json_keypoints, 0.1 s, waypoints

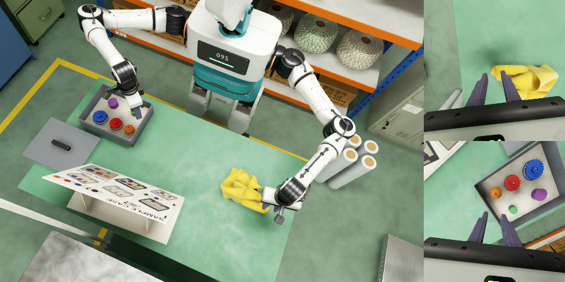R 400 -250 142, -1 0 -100, -64 -76 0, 34. L 528 383 81, 0 0 -100, 17 -99 0, 34. Base. Camera 858 182 1171, -41 -9 -91, -38 92 8
{"right": {"points": [400.9, -250.7, 261.5, 417.5, -230.0, 141.5, 382.9, -271.0, 141.6]}, "left": {"points": [528.1, 383.6, 200.7, 532.4, 356.8, 80.7, 523.3, 410.1, 80.6]}, "base": [0.0, 0.0, 0.000]}

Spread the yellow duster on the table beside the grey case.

{"right": {"points": [400.1, -251.2, 261.8, 416.7, -230.5, 141.7, 382.1, -271.5, 141.8]}, "left": {"points": [514.2, 384.0, 141.0, 518.7, 357.9, 20.9, 509.6, 411.2, 21.1]}, "base": [0.0, 0.1, 0.000]}
